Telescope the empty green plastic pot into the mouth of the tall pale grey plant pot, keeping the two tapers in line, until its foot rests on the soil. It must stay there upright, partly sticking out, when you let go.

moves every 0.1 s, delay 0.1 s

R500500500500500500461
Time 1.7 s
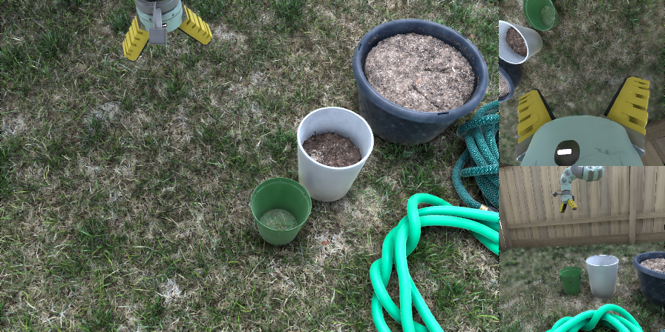C558 R469661411505600497403504474087e490607446

R507504493494501498500
R518511484485502495500
R528516476478502493500e511500515
R534519472474503491500e510507519
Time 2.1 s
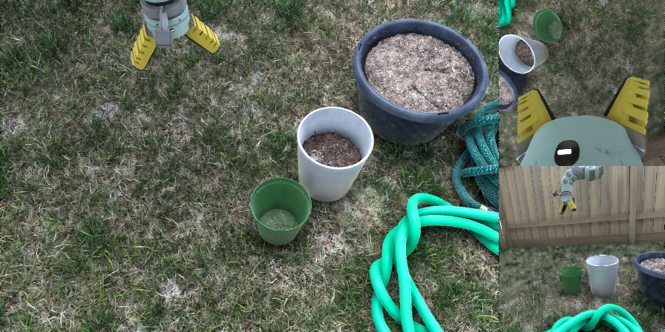C558 R475665405511597479403506475084e493606449

R535519471472504490500e510513518
R535518472473504490500e507519518
R533516473474504491500
R529514476476503492500
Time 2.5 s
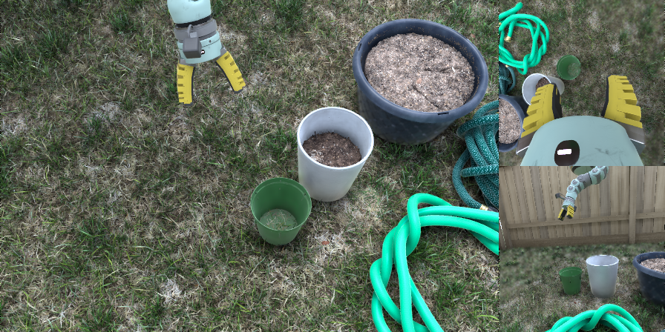C558 R491673393523579444403511477054e496614456

R524513480479503492500
R516511487485503494500e472523512
R508508493491502497500e474516508
R506505495494501498500e479511503
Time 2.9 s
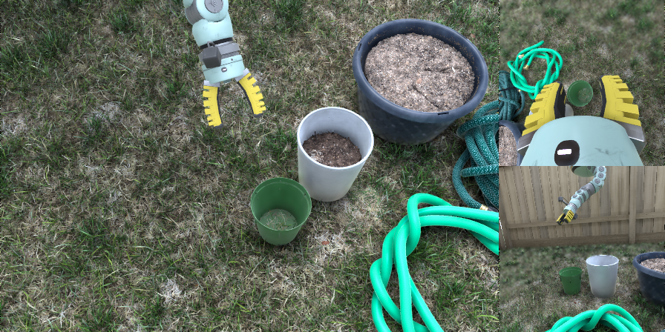C558 R498678387527562427404514477050e486623460

R507503495495501498500
R507504497495501498500
R506505496495501499500
R503503494496501499500
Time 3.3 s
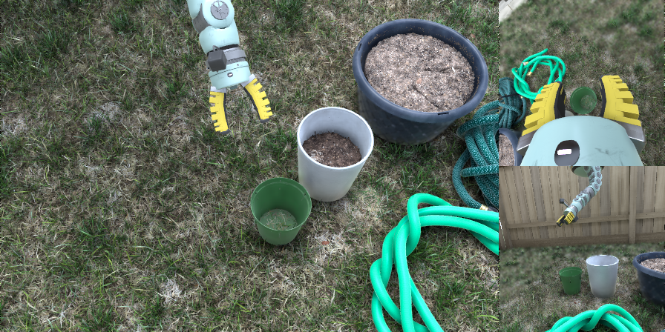C558 R501679385528556422404515477050e476627459

hold
hold
hold
hold
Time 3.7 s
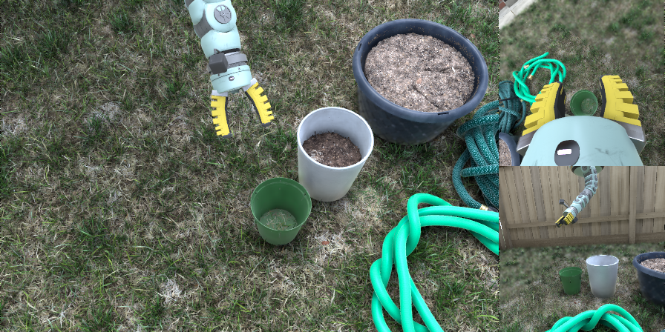C558 R502680384528554421404516477050e473628457

hold
hold
R500500499
R500501500
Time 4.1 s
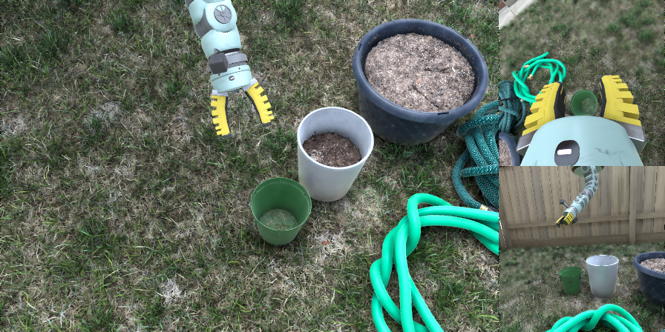C558 R502680384528554421404516477050e474628457

hold
hold
hold
hold
R500502500
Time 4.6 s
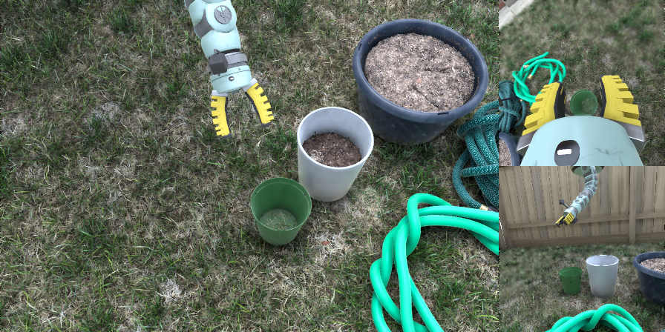C558 R502680384528554421404516477050e473628457

R500506500e500506500
R500512500e502512501
R500518500e502518501
R500521500e498521499
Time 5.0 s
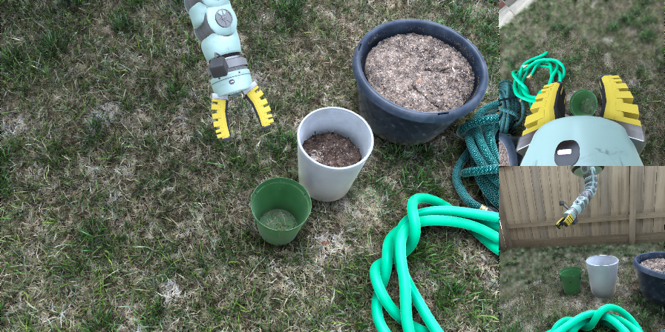C558 R502684384528554421404516477050e473633456

R499525500e494523496
R499527500e493523495
R500524500e497522498
R500522501e501521501
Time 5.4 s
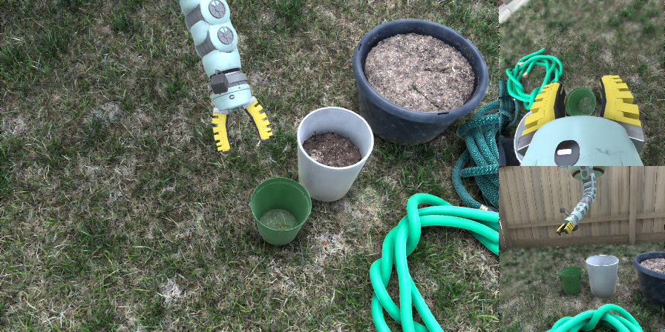C558 R502694383528554421404516477050e471643454

R500521502e501521501
R500522501e499521500
R500522500e499522499
R499521500e501521501
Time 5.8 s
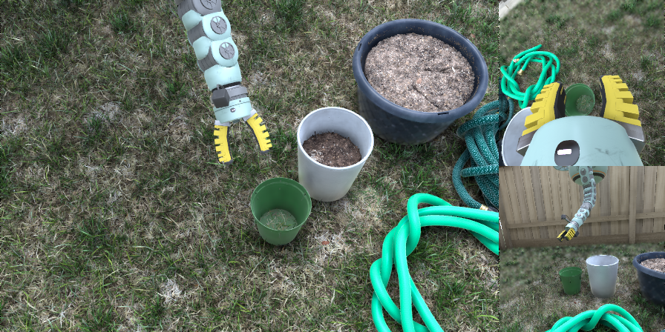C558 R502703384528554421404516477050e471652454

R500521500e501521501
R500522500e500521500
R500520500e501521501
R499520500e501521502
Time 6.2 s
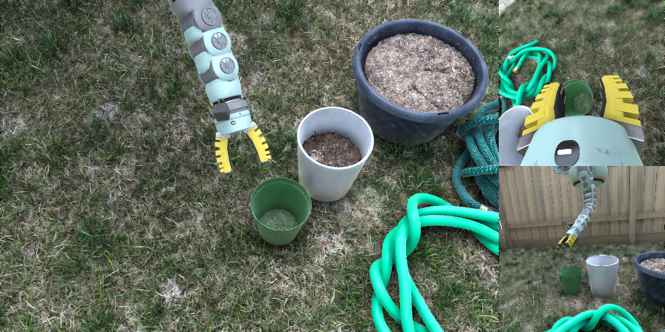C558 R502713384528554421404516477050e471661455

R500522501e500522500
R501522500e499521499
R500521500e499521499
R500520500e501520501
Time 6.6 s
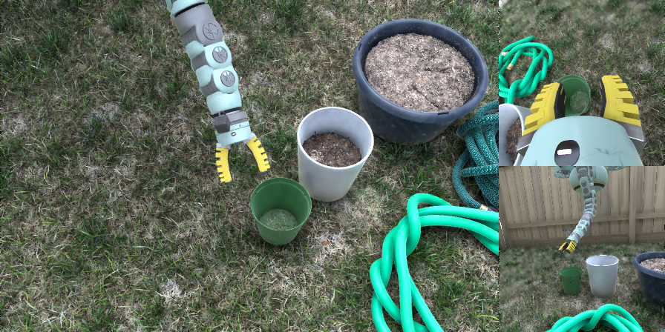C558 R502722384528554421404516477050e471670455

R500520500e501520501
R500521500e500521500
R500520500e501521501
R500517500e506519505
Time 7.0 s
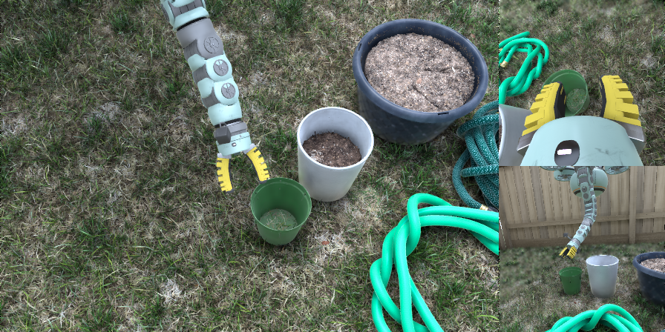C558 R502731384528554421404516477050e471679455

R500512500e508515506
R500507500e505509504
Re501503500
hold
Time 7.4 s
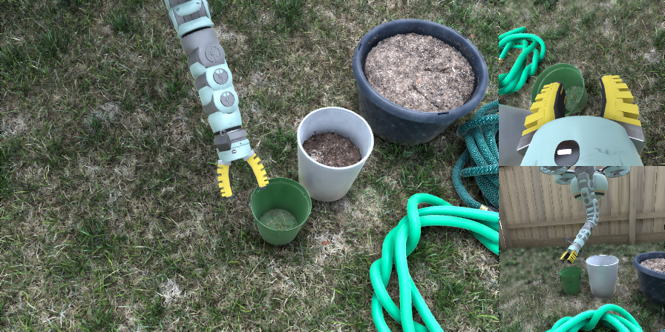C558 R501735384527555421404516478050e474684457

hold
hold
hold
hold
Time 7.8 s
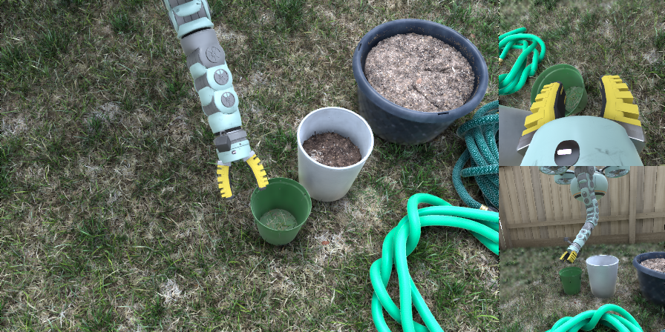C558 R501735384528554421404516477050e473683457

hold
hold
hold
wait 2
R503510497
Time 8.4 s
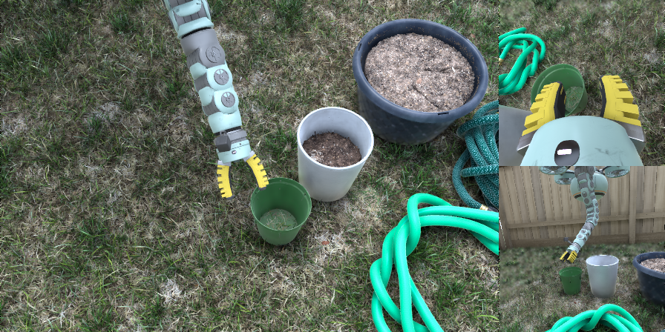C558 R501735384528554421404516477050e473683457

R505520493500500501500
R505523488
R505521486500500501470
R505518488
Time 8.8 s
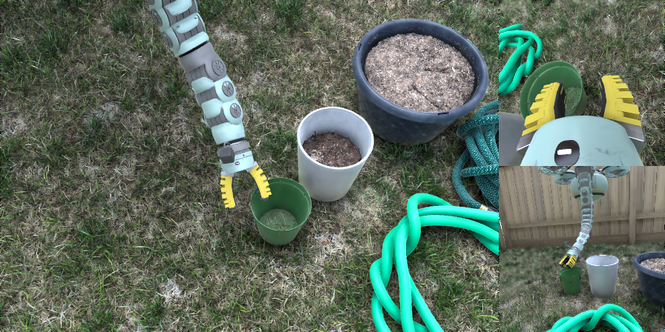C558 R504744379528554421404515477050e471686444

R504514492
R501508497
R499503500500501500500
hold
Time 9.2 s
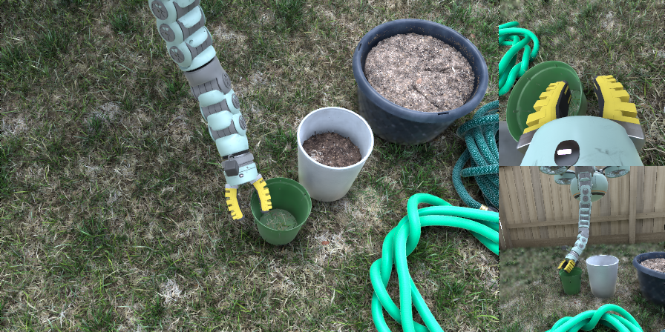C558 R505747377528554421404515477028e474687439

R499501500500500500473
R500501500
hold
hold
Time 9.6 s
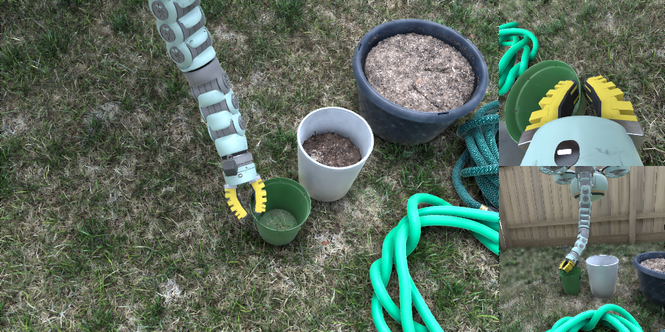C558 R505747377528554420404516477003e474687439

hold
hold
hold
hold
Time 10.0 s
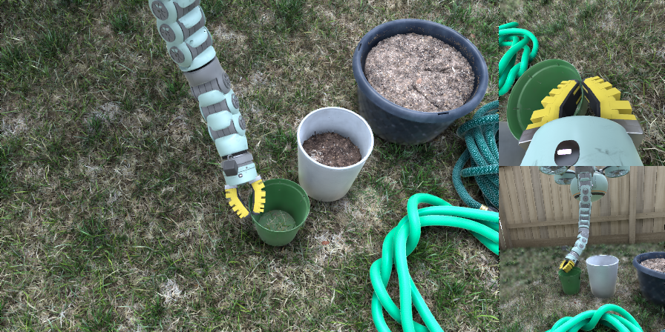C558 R505747377528554420404515477002e474687439

R500492501501500500500
R501482501501499500500
R501478499
R501482498499498499500
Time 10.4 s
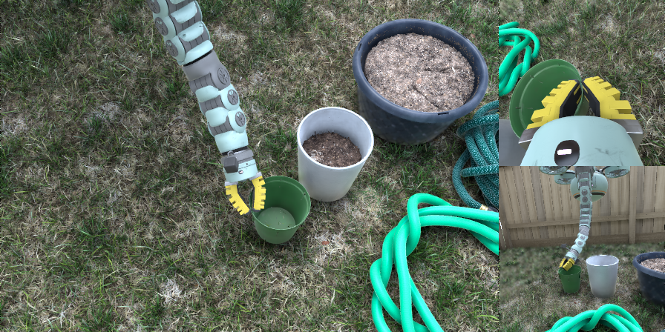C558 R505742378527555421404515477001e472686444

R501486499500497499500e495497508
R501487498500496500500
R502486498499496499500
R502487500499497499500
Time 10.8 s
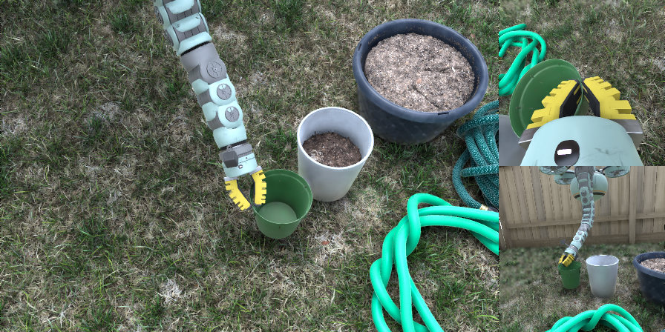C558 R505737377531555423405515472001e473685448

R502487499499497499500
R502486497499497499500
R501487496500497499500
R502478495500495499500
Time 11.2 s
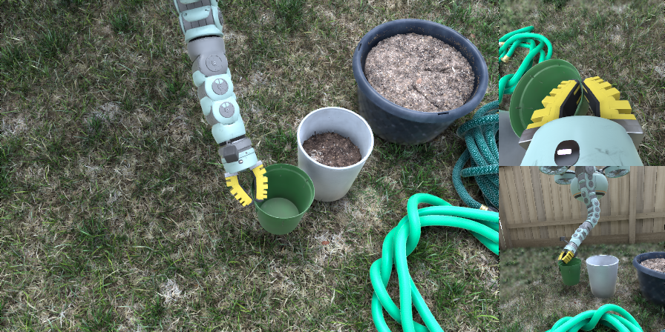C558 R506731376535554424406515468001e481682451

R503464495500491499500
R503455496500489499500
R505450496500487499500
R509448499500486499500
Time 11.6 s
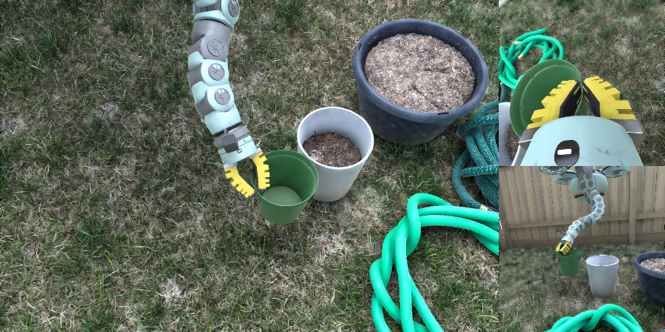C558 R507714375545555430412516455001e489674451

R514449503500486499500e505480495
R523457511500486498500e504483501
R534470522500486498500e504487510
R542483530500486498500e503491517
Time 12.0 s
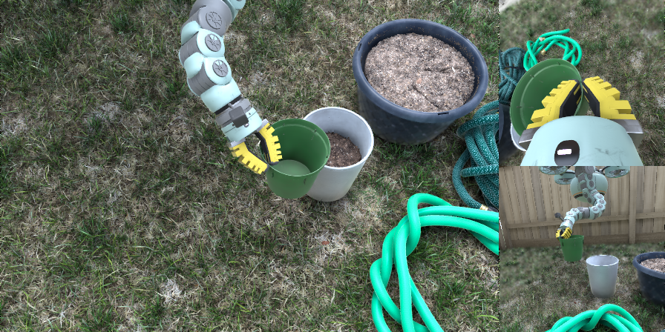C558 R515696380558556441422517439001e491666452

R545494534500486498500e502495519
R544500534501486498500e502497517
R540502531501487499500e502498513
R535502526500489499500
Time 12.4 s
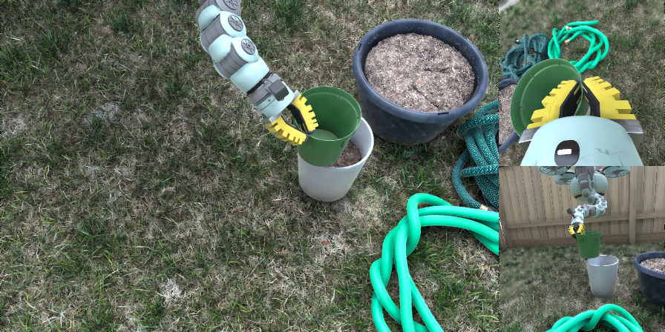C558 R532695394569555454436518425001e492664459

R528502521500491499500
R519501515500494499500
R509500508
R503499502501499500500
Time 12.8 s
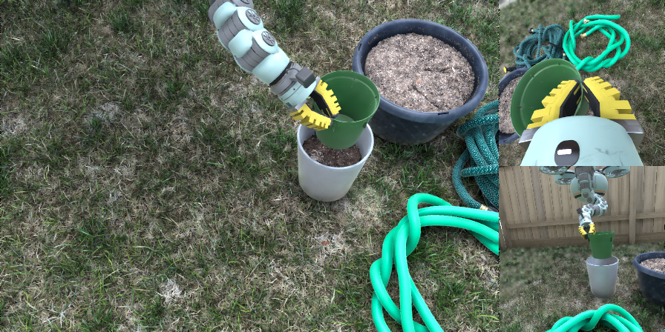C558 R541696401574554460443518420001e492664462

hold
R500499499
hold
hold
R501500501
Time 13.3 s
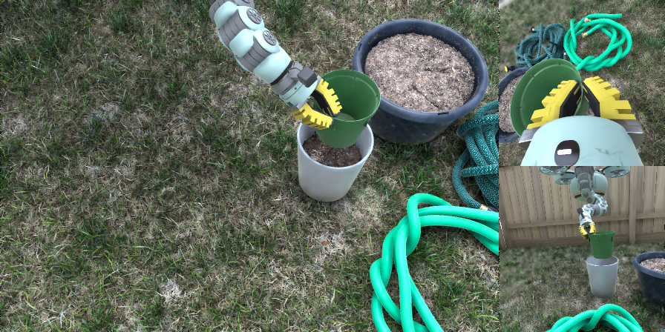C558 R541696401574555461443519420001e493663462

hold
R501499500
hold
hold
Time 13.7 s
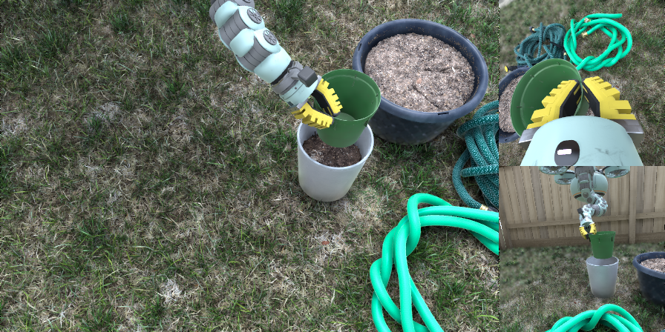C558 R541696401574555461443519420001e493663462

R499512499500500500500
R498525498499500501500
R498535499e490522496
R498537500500500501500e487523494
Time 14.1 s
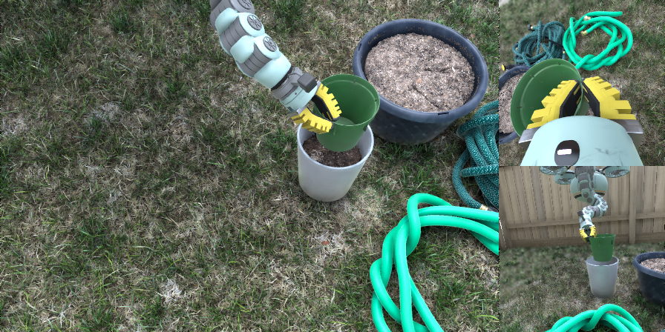C558 R541703401573555460443517420001e491669461

R498536500
R498530500
R499522500
R499515500
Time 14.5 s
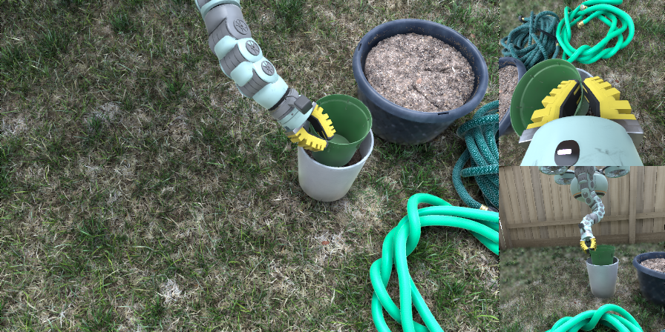C558 R541716401573555460443517419001e487675458

R499508500
hold
hold
hold
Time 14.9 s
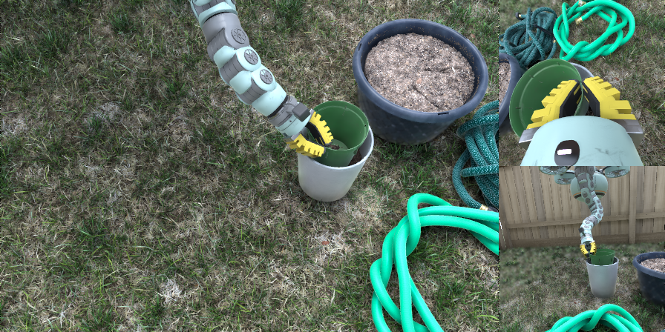C558 R540720401573555460443517420001e486677457

R500501500500500501520
hold
hold
hold
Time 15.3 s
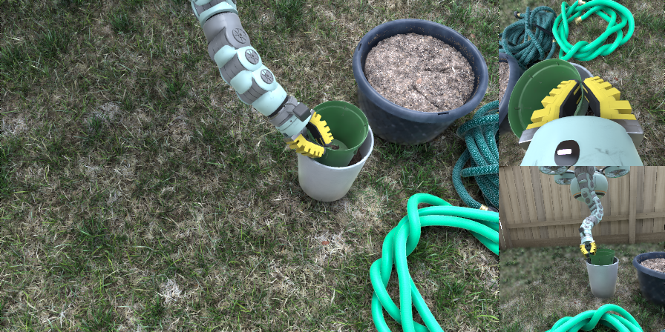C558 R540720400573556460443516419002e486677457

R500500501
hold
hold
hold
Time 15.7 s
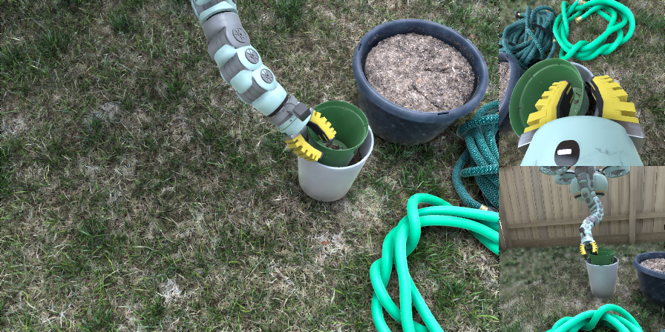C558 R540720401573556460443517420028e486677457

R500492501500500499540
R498478503500500499540
R494466504500500500540
R491459506500500500540e505477515
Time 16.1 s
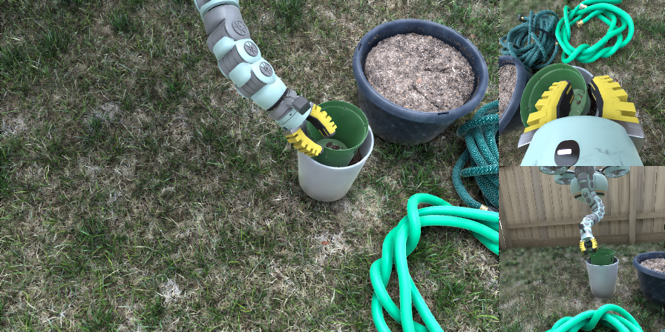C558 R539712402573556460443517420035e488673461

R489459506500500500540e501477513
R488465507500500500540
R490477505500500500535
R496489502
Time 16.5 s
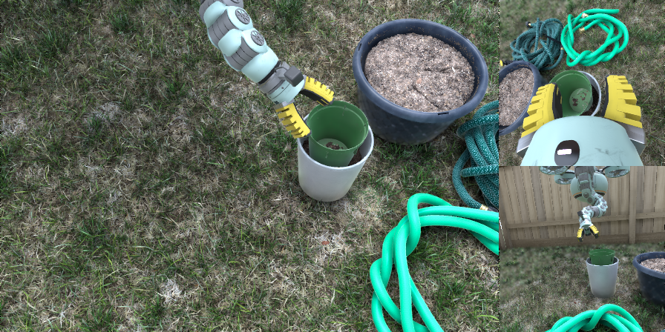C558 R534697404572556460443516420069e488664466

hold
hold
R501500500
hold
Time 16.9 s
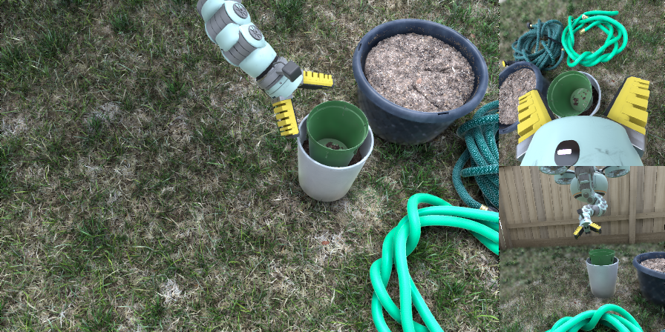C558 R534697404573556460443517420087e488664466

hold
hold
hold
hold
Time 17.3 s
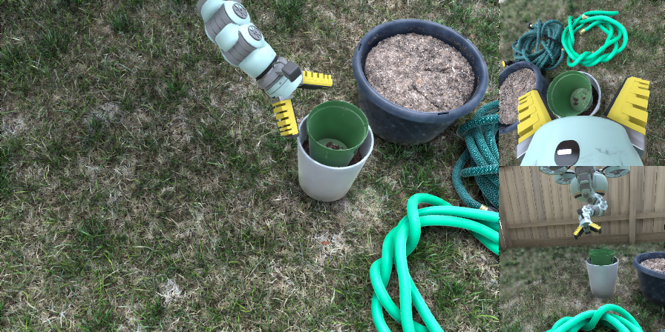C558 R534697404573556460443517420087e488664466

hold
hold
hold
hold
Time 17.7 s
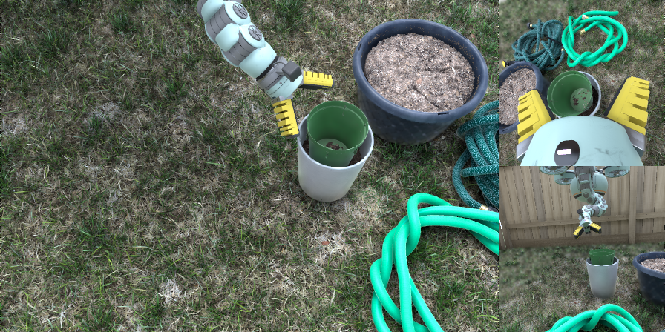C558 R534697404573556460443517420087e488664466

done
